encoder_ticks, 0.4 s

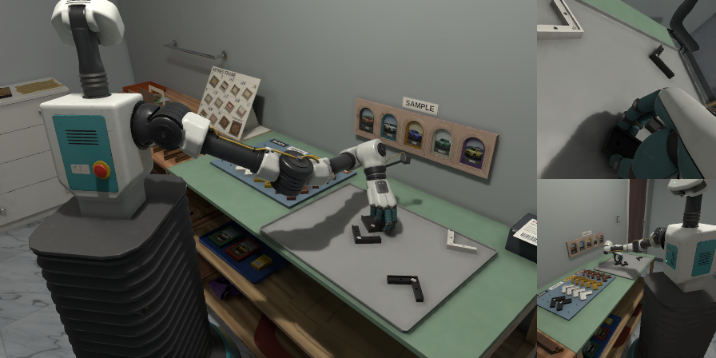R joints 10 64 58 37 -107 132, 199 -746 19, -4 -1 -100, -96 -29 4, 26, tips 15 26 124, 24 67 125, 7 67 125, -9 40 61, -21 39 55. Torso joints 268. Base. Camera -875 -637 754, 86 20 -47, 19 -98 -6
2161,2772,2707,2464,825,3552,26,15,26,124,24,67,125,7,67,125,-9,40,61,-21,39,55,268,0,0,2048

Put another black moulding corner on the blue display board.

2084,2857,2785,2588,805,3602,11,18,57,112,22,51,120,6,52,119,-9,41,58,-21,40,52,268,0,0,2048
